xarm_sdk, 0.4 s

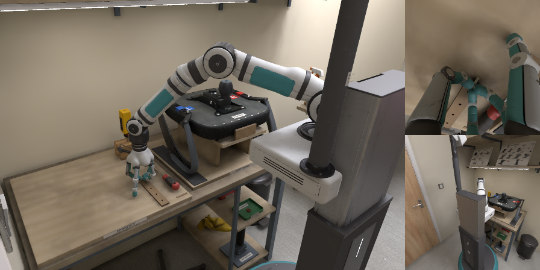R 559 412 30, 0 0 -100, -43 -91 0, 5, tips 0 -10 132, 95 -31 142, 7 9 132, -6 9 132, -95 -31 142. Base. Camera -426 854 791, 71 -54 -46, -60 -80 2
arm.set_servo_cartesian([558.5, 411.7, 30.1, -180.0, 0.1, -25.2])
arm.set_gripper_position(29)
arm.move_thumb(0.0, -10.5, 132.1)
arm.move_index(94.7, -30.8, 142.4)
arm.move_middle(6.6, 8.7, 132.2)
arm.move_ring(-6.0, 8.7, 131.8)
arm.move_little(-94.6, -31.1, 142.2)
base.move(0.0, 0.0, 0.0)

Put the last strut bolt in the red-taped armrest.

arm.set_servo_cartesian([558.5, 411.9, 51.1, -180.0, 0.1, -25.2])
arm.set_gripper_position(9)
arm.move_thumb(0.0, -8.3, 130.4)
arm.move_index(97.8, -31.6, 140.5)
arm.move_middle(4.5, 6.3, 130.8)
arm.move_ring(-5.0, 8.0, 131.1)
arm.move_little(-97.9, -32.0, 140.3)
